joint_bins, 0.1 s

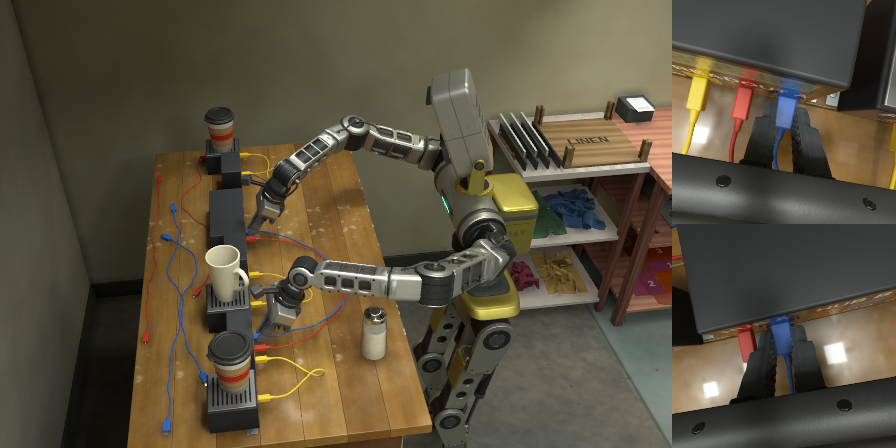R joints 107 14 -102 63 -94 71 52, 645 -77 1143, 50 -1 -87, -2 -100 0, 15. L joints 116 42 -119 68 -81 61 24, 643 329 1142, 50 1 -86, 1 -100 -1, 15. Torso joints 475. Base. Camera 642 1544 2411, -11 -78 -61, -99 14 0

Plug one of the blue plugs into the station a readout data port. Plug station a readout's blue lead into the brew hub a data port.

128 128 128 128 128 128 128 70 128 128 128 128 128 128 128 70 128 128 128 128
